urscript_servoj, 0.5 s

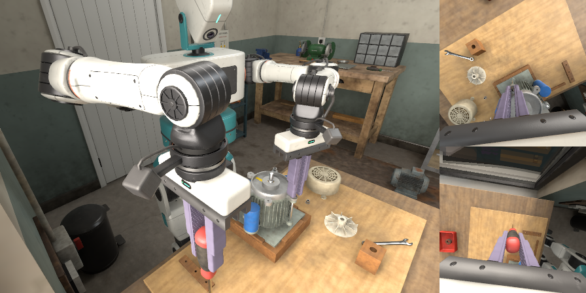R joints 117 33 -117 59 -65 92 101, 580 -302 260, 0 0 -100, -98 -17 0, 28. L joints 94 8 -84 71 92 -97 -126, 508 5 190, 0 0 -100, -17 -99 0, 10. Torso joints 389. Base. Camera 806 -425 597, -72 49 -49, 57 82 -2
servoj([2.0401, 0.5734, -2.0337, 1.0296, -1.1385, 1.6128, 1.7708]) # right
rq_move(198) # right
servoj([1.6492, 0.1381, -1.4730, 1.2444, 1.6117, -1.6949, -2.1999]) # left
rq_move(236) # left
set_torso([0.389])
set_base([0.000, 0.000, 0.0000])

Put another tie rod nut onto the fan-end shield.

rq_move(254) # right
servoj([1.6366, 0.1352, -1.4578, 1.2428, 1.5961, -1.7042, -2.7067]) # left
rq_move(237) # left
set_base([0.000, 0.000, -0.0004])
